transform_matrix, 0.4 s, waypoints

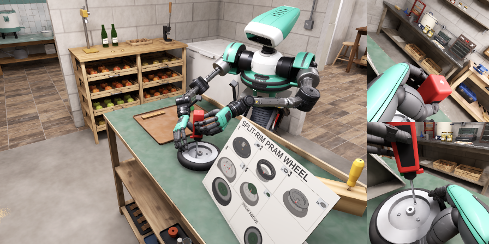R 756 -65 872, 11 63 -77, 99 0 14, 96, tips 17 -13 122, 21 106 124, 4 106 125, -12 107 121, -28 105 102. L 803 -10 1019, 45 -83 -33, -88 -47 -1, 36, tips 16 -19 124, 21 -70 125, 4 -70 125, -12 -70 122, -27 -66 109. Base. Camera 1588 463 1523, -72 -50 -48, -57 82 0
right matrix: -0.090 0.990 0.112 0.756 0.778 -0.001 0.628 -0.065 0.622 0.143 -0.770 0.872; gripper: 0.096; thumb: 0.017 -0.013 0.122; index: 0.021 0.106 0.124; middle: 0.004 0.106 0.125; ring: -0.012 0.107 0.121; little: -0.028 0.105 0.102
left matrix: 0.150 -0.881 0.449 0.803 -0.295 -0.474 -0.830 -0.010 0.944 -0.008 -0.331 1.019; gripper: 0.036; thumb: 0.016 -0.019 0.124; index: 0.021 -0.070 0.125; middle: 0.004 -0.070 0.125; ring: -0.012 -0.070 0.122; little: -0.027 -0.066 0.109
base: 0.000 0.000 0.000

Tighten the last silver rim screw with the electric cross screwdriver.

right matrix: -0.084 0.991 0.102 0.758 0.779 0.001 0.627 -0.065 0.622 0.132 -0.772 0.863; gripper: 0.089; thumb: 0.011 -0.008 0.123; ring: -0.015 0.104 0.123; little: -0.028 0.104 0.102
left matrix: 0.164 -0.863 0.478 0.804 -0.289 -0.505 -0.813 -0.010 0.943 -0.005 -0.333 1.028; gripper: 0.021; thumb: 0.015 -0.060 0.108; index: 0.020 -0.048 0.119; middle: 0.004 -0.057 0.121; ring: -0.012 -0.066 0.122; little: -0.027 -0.065 0.109
